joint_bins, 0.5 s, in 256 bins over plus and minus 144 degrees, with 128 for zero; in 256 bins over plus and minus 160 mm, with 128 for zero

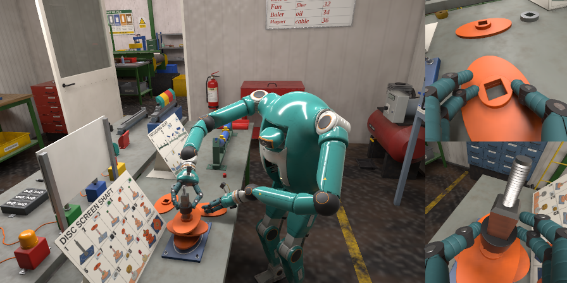R joints 81 28 -70 67 92 -25 59, 638 115 950, 42 76 -50, 91 -37 19, 45, tips 0 -27 144, 12 39 147, -12 31 148. L joints 47 42 -66 106 14 -28 122, 475 -16 806, 54 -68 -50, -82 -55 -15, 46, tips 0 29 147, 12 -39 147, -12 -30 148. Torso joints 477. Base. Camera 956 964 1580, -43 -82 -38, -88 47 -4

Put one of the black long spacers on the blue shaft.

126 126 129 126 129 129 125 61 128 128 128 128 128 128 128 128 128 128 128 128 128 128 128 128 64 128 128 128 128 128 128 128 128 128 128 128 128 128
